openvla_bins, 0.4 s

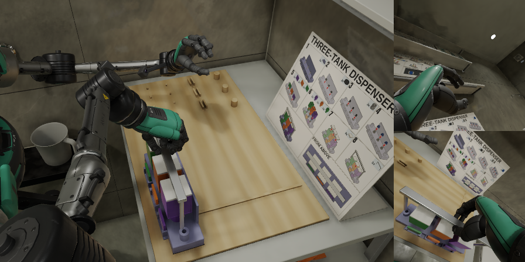R -71 37 739, -2 70 71, 95 -21 24, 13, tips 15 33 124, 23 61 125, 6 61 125, -10 42 56, -22 42 51. L 22 -171 855, 61 55 -58, -5 75 66, 32, tips 15 -23 124, 24 -70 125, 7 -70 125, -10 -40 66, -21 -39 60. Base. Camera 729, 0 -73 -68

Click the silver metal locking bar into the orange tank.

130 132 134 122 130 126 1 128 128 128 128 128 128 128 128 128 128 128 128 128 128 128 128 128 128 128 128 128 85 128 128 128 128 128 128 128 128 128 128 128 128 128 128 128 128 128 128
